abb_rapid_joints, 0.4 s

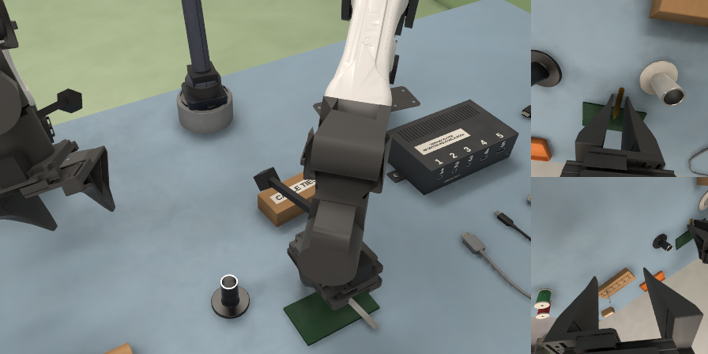R joints 7 -20 123 53 81 23, 294 -225 121, 38 21 -90, 18 94 30, 75. L joints 34 42 71 65 92 45, 399 43 12, 5 0 -100, -19 98 0, 20. Camera 782 -158 594, -69 24 -69, 33 95 1
T_ROB_R: MoveAbsJ [7.5,-20.4,123.3,52.7,80.8,23.2], vmax, fine, tool0;
T_ROB_R: g_MoveTo 75.0;
T_ROB_L: MoveAbsJ [33.7,42.4,70.8,64.6,91.8,44.8], vmax, fine, tool0;
T_ROB_L: g_MoveTo 20.0;

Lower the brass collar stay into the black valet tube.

T_ROB_L: MoveAbsJ [33.7,42.4,70.8,64.8,91.9,44.7], vmax, fine, tool0;
T_ROB_L: g_MoveTo 10.0;
